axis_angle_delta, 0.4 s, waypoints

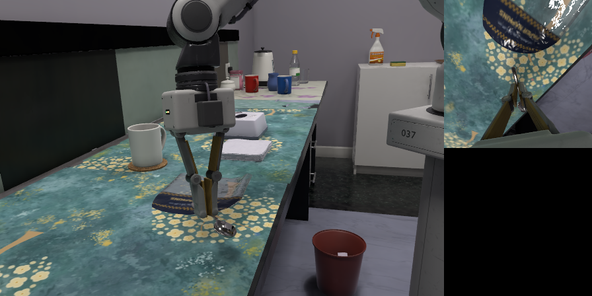R 657 -25 53, 6 15 -99, -100 1 -6, 6. Camera 868 456 300, -43 -85 -28, -88 46 -4

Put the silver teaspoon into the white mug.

position: -0.2 -14.8 9.1; rotation: -0.92 -0.20 0.32 28.5; gripper: 0.0
